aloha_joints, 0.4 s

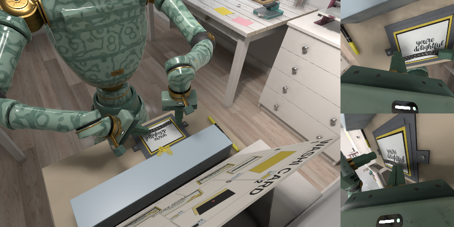R joints 69 40 -77 95 118 -56 -128, 497 -45 29, 0 77 -64, -1 -64 -77, 0. L joints 69 15 -60 86 106 -135 79, 528 75 41, 1 1 -100, -48 -88 -1, 0. Torso joints 273. Base. Camera 945 -219 616, -58 36 -73, 53 85 0
[1.203, 0.264, -1.039, 1.502, 1.855, -2.353, 1.380, 0.00, 1.198, 0.692, -1.337, 1.664, 2.058, -0.971, -2.226, 0.00, 0.273, 0.000, 0.000, 0.000]

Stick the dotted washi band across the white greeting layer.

[1.129, 0.250, -1.063, 1.580, 1.799, -2.330, 1.439, 0.00, 1.199, 0.691, -1.337, 1.664, 2.055, -0.971, -2.224, 0.00, 0.272, 0.000, 0.000, 0.000]
